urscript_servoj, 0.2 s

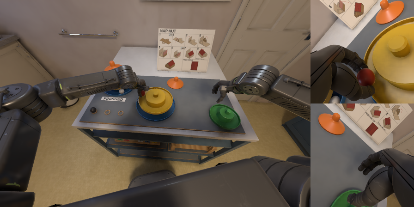R joints 115 99 -112 135 59 -73 57, 404 -381 150, 0 1 -100, 96 -28 0, 47, tips 13 9 105, 20 69 106, 6 69 106, -8 34 56, -18 33 50. L joints 87 23 -93 99 55 -64 59, 545 -24 104, 0 0 -100, -90 43 0, 28, tips 13 -18 104, 21 -59 105, 6 -57 106, -8 -34 49, -18 -34 44. Torso joints 683. Base. Head -11 52. Camera 127 -17 527, 61 -12 -78, -20 -98 0
servoj([2.0140, 1.7254, -1.9595, 2.3630, 1.0306, -1.2716, 0.9996]) # right
rq_move(106) # right
set_thumb([0.013, 0.009, 0.105]) # right
set_index([0.020, 0.069, 0.106]) # right
set_middle([0.006, 0.069, 0.106]) # right
set_ring([-0.008, 0.034, 0.056]) # right
set_little([-0.018, 0.033, 0.050]) # right
servoj([1.5145, 0.4075, -1.6306, 1.7309, 0.9613, -1.1159, 1.0361]) # left
rq_move(167) # left
set_thumb([0.013, -0.018, 0.104]) # left
set_index([0.021, -0.059, 0.105]) # left
set_middle([0.006, -0.057, 0.106]) # left
set_ring([-0.008, -0.034, 0.049]) # left
set_little([-0.018, -0.034, 0.044]) # left
set_torso([0.683])
set_base([0.000, 0.000, 0.0000])
set_head([-0.2003, 0.8994])

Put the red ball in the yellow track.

servoj([1.9479, 1.9226, -1.8978, 2.3526, 1.0084, -1.2534, 0.8922]) # right
set_index([0.019, 0.069, 0.106]) # right
set_middle([0.006, 0.070, 0.106]) # right
servoj([1.5140, 0.4083, -1.6311, 1.7312, 0.9598, -1.1155, 1.0364]) # left
rq_move(214) # left
set_thumb([0.014, -0.026, 0.103]) # left
set_index([0.020, -0.054, 0.104]) # left
set_middle([0.006, -0.053, 0.104]) # left
set_ring([-0.008, -0.034, 0.048]) # left
set_little([-0.018, -0.035, 0.043]) # left
set_base([0.000, 0.000, 0.0003])
